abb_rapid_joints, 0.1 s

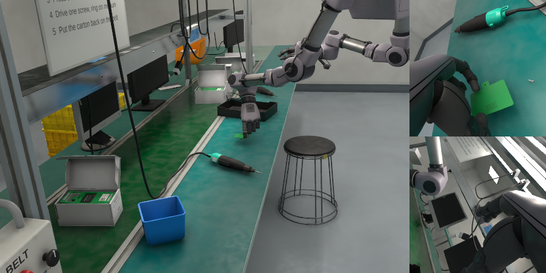R joints -2 15 106 96 -55 -106, 502 -127 261, 70 50 -50, -5 74 67, 96, tips 15 -12 123, 26 105 124, 5 106 125, -11 40 66, -27 38 60. L joints 22 1 57 155 105 -45, 428 259 26, 1 -1 -100, 72 -69 1, 21, tips 16 -22 108, 23 -71 109, 5 -45 65, -12 -42 57, -27 -39 53. Torso joints 573. Base. Camera -638 1483 660, 69 -63 -36, -69 -72 -6
T_ROB_R: MoveAbsJ [-2.1,15.3,106.4,95.7,-54.5,-106.2], vmax, fine, tool0;
T_ROB_R: g_MoveTo 96.0;
T_ROB_R: Set_thumb [15.0,-12.3,123.0];
T_ROB_R: Set_index [25.9,105.5,124.4];
T_ROB_R: Set_middle [5.0,106.4,125.3];
T_ROB_R: Set_ring [-11.3,40.0,66.1];
T_ROB_R: Set_little [-27.1,37.7,59.8];
T_ROB_L: MoveAbsJ [22.1,1.1,56.8,155.4,104.9,-45.4], vmax, fine, tool0;
T_ROB_L: g_MoveTo 20.7;
T_ROB_L: Set_thumb [15.7,-21.9,108.3];
T_ROB_L: Set_index [23.1,-70.8,109.3];
T_ROB_L: Set_middle [5.0,-44.5,64.6];
T_ROB_L: Set_ring [-11.6,-41.8,57.5];
T_ROB_L: Set_little [-27.4,-38.9,52.7];
Set_torso [573.2];
Set_base [0.0,0.0,0.0];

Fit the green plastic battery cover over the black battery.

T_ROB_R: MoveAbsJ [-2.1,15.3,106.4,95.7,-54.5,-106.3], vmax, fine, tool0;
T_ROB_R: Set_thumb [15.0,-12.0,123.1];
T_ROB_R: Set_index [25.9,105.4,124.4];
T_ROB_R: Set_middle [5.0,106.3,125.3];
T_ROB_R: Set_ring [-11.2,39.7,66.1];
T_ROB_R: Set_little [-26.8,37.8,59.7];
T_ROB_L: MoveAbsJ [18.5,0.1,67.1,154.0,106.7,-49.8], vmax, fine, tool0;
T_ROB_L: g_MoveTo 5.7;
T_ROB_L: Set_thumb [16.5,-25.6,107.3];
T_ROB_L: Set_index [23.1,-67.1,108.1];
T_ROB_L: Set_middle [5.0,-44.5,65.1];
T_ROB_L: Set_ring [-11.5,-41.3,57.5];
T_ROB_L: Set_little [-27.2,-38.8,52.7];
Set_base [0.1,0.2,0.0];
